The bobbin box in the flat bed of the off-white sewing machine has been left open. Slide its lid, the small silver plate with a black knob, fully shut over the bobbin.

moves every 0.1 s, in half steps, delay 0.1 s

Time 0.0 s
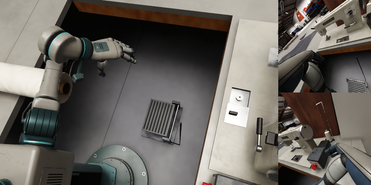C567 R497672199513554583596512477093t515490622i521603619m504605623r487605619l472601598e395639116 L453656329501600501407501464093t515510622i521397619m504395623r487394619l472398598e385672358

hold
Lt507496501i500497499m500499500
Lt534477501i501491496m500490498r500496499
Lt556447489i503477487m500481494r498486493l497496497
Lt552421469i505470479m500465482r497476485l494491493
Lt517412454i504473478m500469481r496470477l491485487
Lt486432460r497478480l491485485
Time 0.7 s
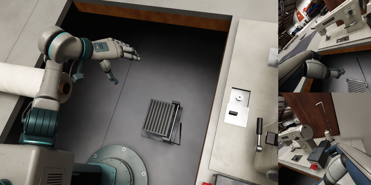C567 R497672199513554583597512477093t515490622i521603619m504605623r487605619l472601598e395639116 L453656329501600501407501464074t570464614i524375608m504375617r486381613l469394596e385672358

Lt479463478i501497497m501491492r498493493l495494493
Lt486488494i499505505r499498498l498498498
Lt495506505i493527521m500517513r500506506l500502502
Lt493521512i491556527m499566521r502545521l501515511
Lt483535511i493575519m500596500r506589508l509556516
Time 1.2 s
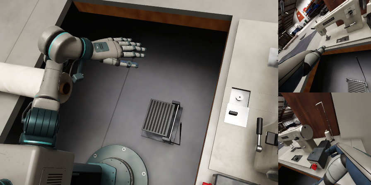C567 R497672199513554583597512477093t515490622i521603619m504605623r487605619l472601598e395639116 L453656329501600501407501464021t558399577i524369602m505357604r483362598l461383585e385672358

Lt471543502i498560506m502588472r508595477l516577496
Lt472536494i500533498l516566479
Lm503514484r503523474l514533474
Lt491510497i500503499m500504492r501505491
Lt495504498i500501500r500503493l502504493
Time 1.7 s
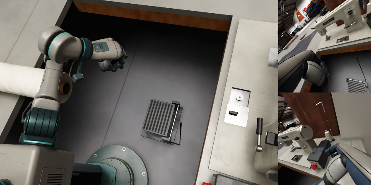C567 R497672199513554583597512477093t515490622i521603619m504605623r487605619l472601598e395639116 L453656329501600501407501464000t526450583i517444621m506462591r491466585l478465580e385672358

Lt497502498i500502500l501502495
L504500501502504501500t498503498i501504499l501501495
L509502501505510504500
L515504503509516504500e500486500
L522506504513522507500e499482502
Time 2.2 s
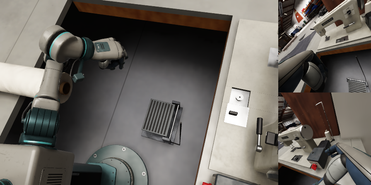C567 R497672199513554583597512477093t515490622i521603619m504605623r487605619l472601598e395639116 L454656330500600502406500467000t522455580i518449620m506463587r491469579l480468571e385672358

L530508502514530508500e506484502
L537510500514536508500e509482501
L546514494514542508500e508478503
L555518488514548505500e513476502
L563522481509552501500e519482501
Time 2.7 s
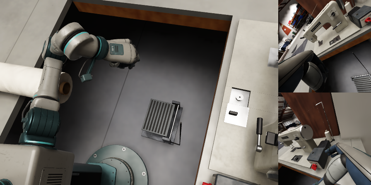C567 R497672199513554583597512477093t515490622i521603619m504605623r487605619l472601598e395639116 L463658330495598517400495497000t522455580i518450619m506463587r491469578l480468571e387666359

L570526471503554500500e522482501
Re499496502 L577530462500556497500e524480498
L579534451494556491500e527484497
L583540444487552488500
L583538439480548483500
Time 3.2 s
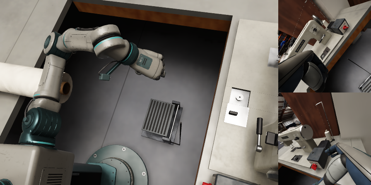C567 R497672199513554583597512477093t515490622i521603619m504605623r487605619l472601598e395639116 L483666321506598520412495546000t522455580i518450619m506463587r491469578l480468571e394661358

L583538436474542479500
L582538438470534476500e531506495
Re501506498 L580538444466524475500e532516493
L577536454464514474500e528520495
Re501500498 L580540461463506473500e530526492
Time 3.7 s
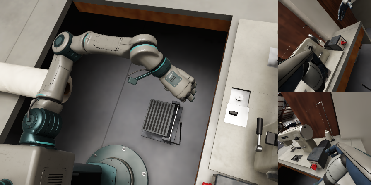C567 R497672199513554583596512477093t515490622i521603619m504605623r487605619l472601598e395639116 L506676303525596493435523572000t522455580i518450619m506463587r491469578l480468571e404661357

L576540476465496477500e526528491
L567540492470490481500e520526492
L561540504474484481500e515526493
L553542511479482485500e512526494
L546542518481480489500e509524494
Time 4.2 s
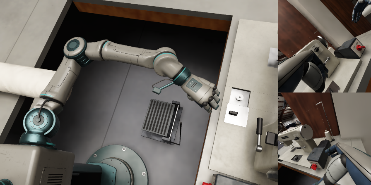C567 R497672199513554583596512477093t515490622i521603619m504605623r487605619l472601598e395640116 L527686297544583467440555558000t522455580i518450619m506463587r491469578l480468571e411668354

L536538521486480492500e506524495
L528534520490482493500e502518497
L520528517494486495500
L513518512497492498500
L505508504498496499500
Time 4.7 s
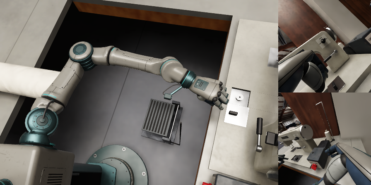C567 R497672199513554583596512477093t515490622i521603619m504605623r487605619l472601598e395639116 L537696302556575465437566541000t522455580i518450619m506463587r491469578l480468571e413673353

L500502500
hold
hold
hold
L511512491
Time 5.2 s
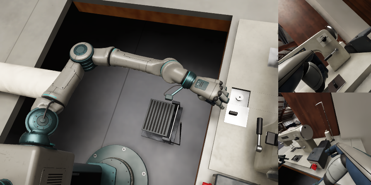C567 R497672199513554583597512477093t515490622i521603619m504605623r487605619l472601598e395639116 L537697303557575466436566539000t522455580i518450619m506463587r491469578l480468571e413674353

L524526480
L531542473
L537554470
L532556476
L522552486
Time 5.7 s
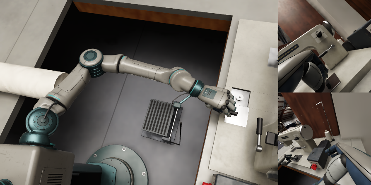C567 R497672199513554583596512477093t515490622i521603619m504605623r487605619l472601598e395639116 L545707296556575465436566539000t522455580i518450619m506463587r491469578l480468571e420680348

L516542499
L511532505
L508518516
L508506523
L509500531
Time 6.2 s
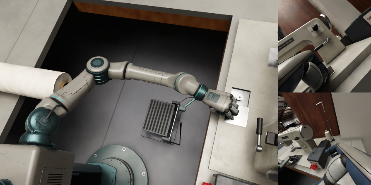C567 R497672199513554583596512477093t515490622i521603619m504605623r487605619l472601598e395639116 L548716298556575466436566539000t522455580i518450619m506463587r491469578l480468571e424687344

L511498535
L510500537i500501500
L511500535
L511500535i499501500
L513498537
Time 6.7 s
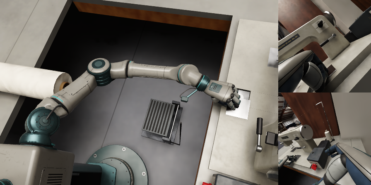C567 R497672199513554583596512477093t515490622i521603619m504605623r487605619l472601598e395639116 L551716307556575466436566539000t522455580i518450619m506463587r491469578l480468571e425688342

L512500538
L510500534
L509500529
L508500523
L504500515
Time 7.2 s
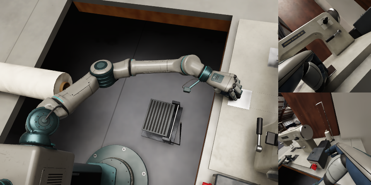C567 R497672199513554583596512477093t515490622i521603619m504605623r487605619l472601598e395639116 L554716316556575466436566539000t522455580i518450619m506463587r491469578l480468571e428688340

L503500510
hold
hold
hold
L494484501
L488464496
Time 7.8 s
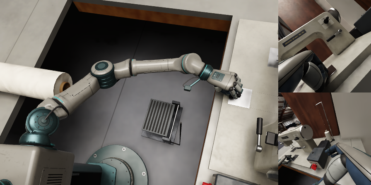C567 R497672199513554583597512477093t515490622i521603619m504605623r487605619l472601598e395639116 L555716317556575465436566539000t522455580i518451619m506463587r491469578l480468571e429688339

L480444493
L472432495
L466426500
L460430504
L461440509
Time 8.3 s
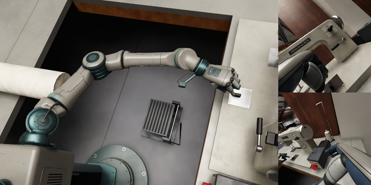C567 R497672199513554583597512477093t515490622i521603619m504605623r487605619l472601598e395640116 L549701316557575466436566539000t522455580i518450619m506463587r491469578l480468571e422680347

L464454509
L473466507
L481476506
L489486505
L496494502
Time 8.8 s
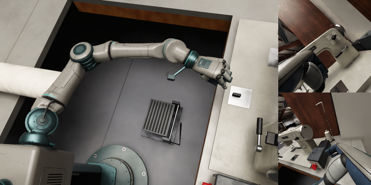C567 R497672199513554583597512477093t515490622i521603619m504605623r487605619l472601598e395640116 L540688318557575466436566539000t522455580i518450619m506463587r491469578l480468571e413673353

hold
L500500500
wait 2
Lt499500502i500497501
Lt498503515i499485504m500496508r500499505l500500501
Lt496521535i500469504m498476528r499491524l498495514
Lt495542539i501459501m498456534r497460542l494476531
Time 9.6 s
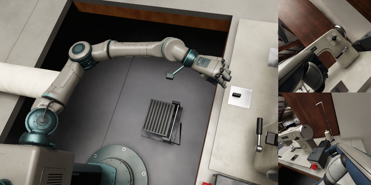C567 R497672199513554583597512477093t515490622i521603619m504605623r487605619l472601598e395639116 L539688319557575466436566539000t521455583i517446620m506463589r491469579l480468571e413673353

Lt495552527i503463497m497444526r494433535l490448531
Li504478497m500457511r497437517l492442516
Li503487497m500475502r501462501l497454499
Lm501486499r502485497l501480495
Ll502492496
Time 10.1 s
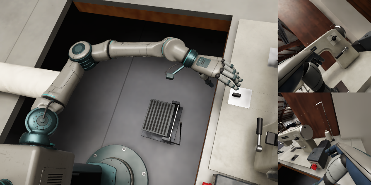C567 R497672199513554583597512477093t515490622i521603619m504605623r487605619l472601598e395639116 L539688319557575466436566539092t515508622i521400620m504402624r486400621l470409603e413673353

Ll500495497
Ll500497498
Ll500499500
hold
hold
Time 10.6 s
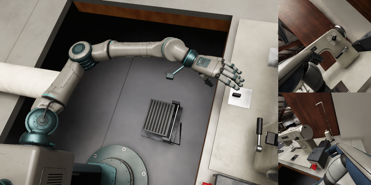C567 R497672199513554583597512477093t515490622i521603619m504605623r487605619l472601598e395639116 L539688319557575466436566539093t515510622i521397619m504395623r488395619l472400599e413673353

Ll500499499
hold
hold
hold
hold
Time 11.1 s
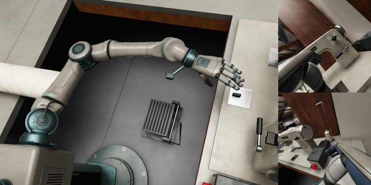C567 R497672199513554583597512477093t515490622i521603619m504605623r487605619l472601598e395639116 L539688319557575466436566539093t515510622i521397619m504395623r488395619l472399599e413673353

hold
hold
hold
hold
hold
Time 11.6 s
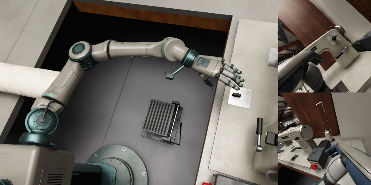C567 R497672199513554583597512477093t515490622i521603619m504605623r487605619l472601598e395639116 L539688319557575466436566539093t515510622i521397619m504395623r488395619l472399599e413673353

done
